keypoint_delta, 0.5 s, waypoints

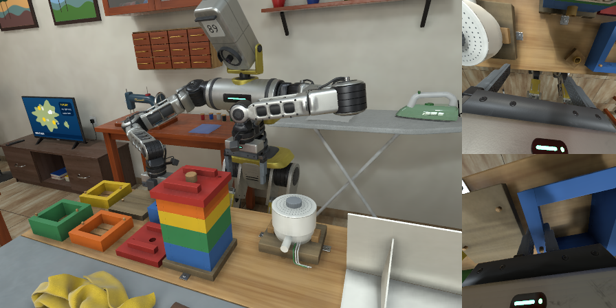R -289 569 971, 0 100 0, 91 0 -41, 20. L 16 435 880, 0 100 0, -84 0 54, 110. Base. Camera 607, -3 38 93, 100 7 0

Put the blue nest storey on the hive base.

R468436516518501492482501508 B500500500
